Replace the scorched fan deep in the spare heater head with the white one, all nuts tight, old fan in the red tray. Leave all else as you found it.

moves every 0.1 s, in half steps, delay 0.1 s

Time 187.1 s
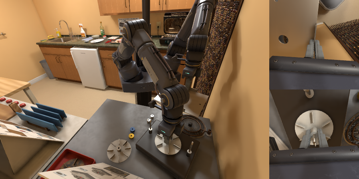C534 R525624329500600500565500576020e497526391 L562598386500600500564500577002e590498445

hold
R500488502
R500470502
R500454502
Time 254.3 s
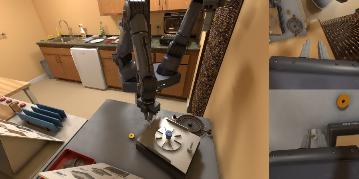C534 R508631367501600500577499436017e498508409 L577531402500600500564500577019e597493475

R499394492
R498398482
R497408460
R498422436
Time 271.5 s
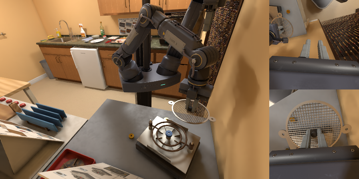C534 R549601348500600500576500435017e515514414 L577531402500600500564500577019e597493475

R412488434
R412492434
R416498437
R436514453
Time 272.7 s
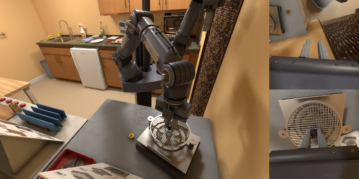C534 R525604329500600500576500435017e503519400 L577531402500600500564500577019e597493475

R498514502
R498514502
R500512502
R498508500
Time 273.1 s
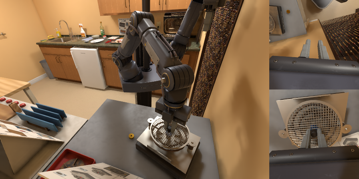C534 R525607329500600500576500435017e504520399 L577531402500600500564500577019e597493475

hold
R498498500
R500498500
R502498502
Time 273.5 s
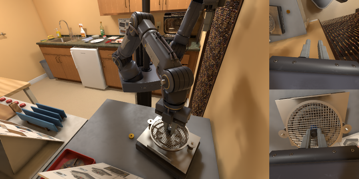C534 R525608328500600500576500435017e504520399 L577531402500600500564500577019e597493475

R502498504
R500498504
R501498506
R499498506
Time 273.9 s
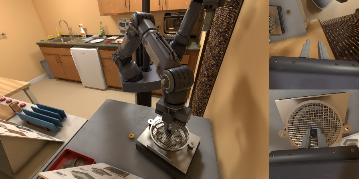C534 R525608329500600500576500435017e504520399 L577531402500600500564500577019e597493475

R496498504
R496498502
R494498501
R496500498
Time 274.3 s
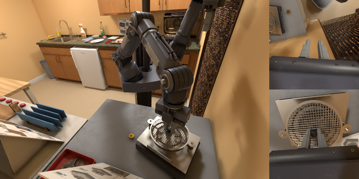C534 R525608329500600500576500435017e504520399 L577531402500600500564500577019e597493475

R498500498
R500498498
R502498500
R500500502
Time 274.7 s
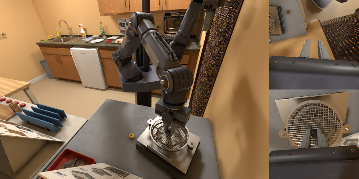C534 R525608328500600500576500435017e504520398 L577531402500600500564500577019e597493475

hold
R498500504
hold
hold
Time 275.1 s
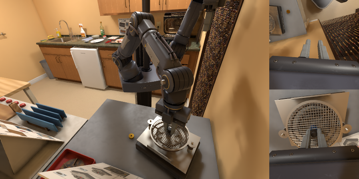C534 R525608328500600500576500435017e504520399 L577531402500600500564500577019e597493475

hold
R500500502500500500522
hold
hold
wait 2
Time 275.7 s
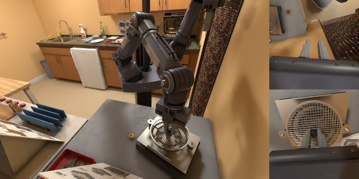C534 R525608329500600500576500435024e504520399 L577531402500600500564500577019e597493475

hold
R498494502
R499474508
R502456520
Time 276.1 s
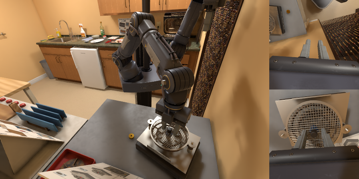C534 R525608329500600500576500435039e504520399 L577531402500600500564500577019e597493475

R508458553e501458546
R516476589e506446566
R523498606e504448572
R523516606e503458564
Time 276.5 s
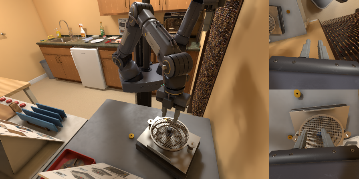C534 R528601342500600500576500435039e504512408 L577531402500600500564500577019e597493475

R520536602500500500500e508470553
R517554593
R513576573
R510588549
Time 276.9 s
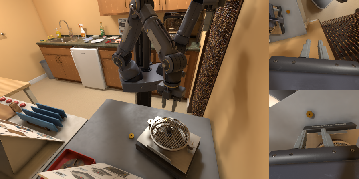C534 R532610362500600499576500435039e506505419 L577531402500600500564500577019e597493475

R506584532
R502564518
R499532508
R498510504
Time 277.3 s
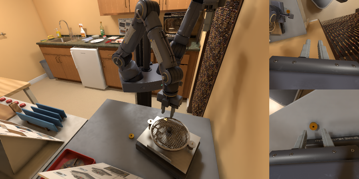C534 R533626368500600500576500435039e511510417 L577531402500600500564500577019e597493475

R498500502
hold
R498500500500498500500
R498514500
R496530502
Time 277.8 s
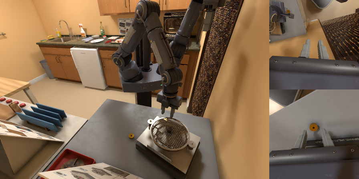C534 R533627368500600500576500435039e511510416 L577531402500600500564500577019e597493475

R496542502
R498544502
R498534502
R498522502
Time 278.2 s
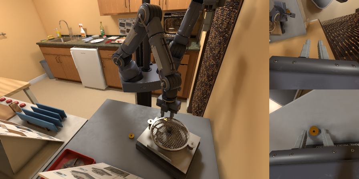C534 R533635368500600500577500436039e514514412 L577531402500600500564500577019e597493475

R498510502
hold
hold
R500498502500500498462
hold
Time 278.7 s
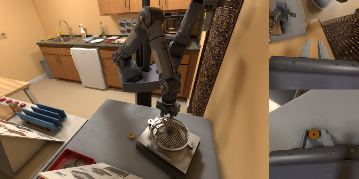C534 R533638368500600500577500436039e515516411 L577531402500600500564500577019e597493475

hold
hold
hold
hold
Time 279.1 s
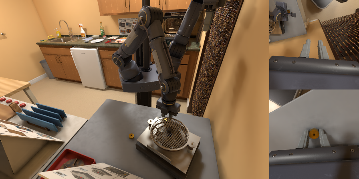C534 R533638368501600500577500436025e514516411 L577531402500600500564500577019e597493475

hold
hold
R498476500
R498452500500496500500
R500434500500468500500
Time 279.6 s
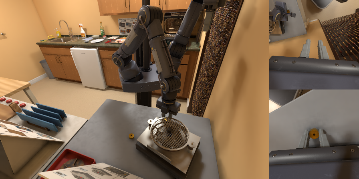C534 R533635368501600500577499436024e514515411 L577531402500600500564500577019e597493475

R500430498500436502500
R499426492500414500500
R499432490500406500500
R500434484498402500500
